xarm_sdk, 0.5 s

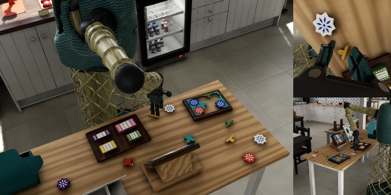R 385 -255 841, 0 1 -100, -8 -100 -1, 50. Base. Camera 757 -1415 2134, -25 67 -70, 95 29 -6
arm.set_servo_cartesian([385.0, -255.2, 840.7, -179.6, 0.2, -4.4])
arm.set_gripper_position(377)
base.move(0.0, 0.0, 0.0)

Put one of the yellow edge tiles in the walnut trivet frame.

arm.set_servo_cartesian([378.8, -257.3, 839.6, -179.7, 0.3, -4.4])
